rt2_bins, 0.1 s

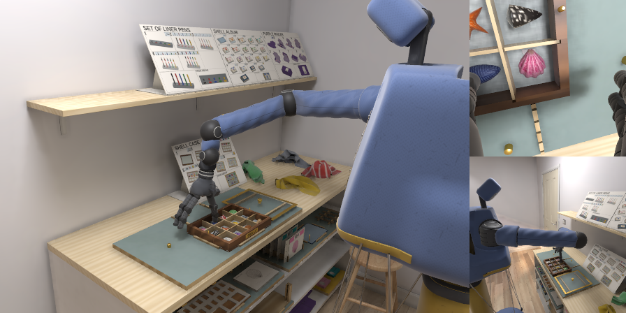R 744 23 72, 6 20 -98, 27 94 21, 152, tips 0 -94 176, 15 90 178, -15 90 178. Base. Camera -80 1105 772, 50 -81 -30, -85 -53 3

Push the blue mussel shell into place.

0 128 128 131 128 128 128 1 128 128 128 128 128 128 128 128 128 128 128 128
